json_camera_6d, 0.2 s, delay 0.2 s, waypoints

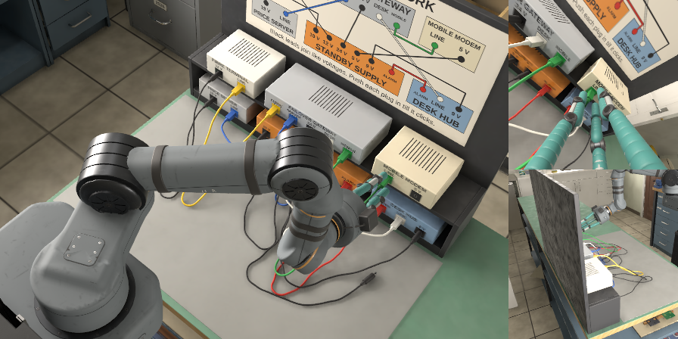R 259 32 1350, 59 -36 73, 25 -77 -58, 25. Base. Camera 1257, 4 -60 -80
{"arm": {"position": [0.259, 0.032, 1.350], "rotation": [-0.769, -0.526, 0.364, 0.252, -0.772, -0.583], "gripper": 0.025}, "base": [0.000, 0.000, 0.000]}

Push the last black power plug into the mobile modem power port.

{"arm": {"position": [0.234, 0.049, 1.318], "rotation": [-0.773, -0.523, 0.359, 0.252, -0.772, -0.583], "gripper": 0.025}, "base": [0.000, 0.001, 0.000]}
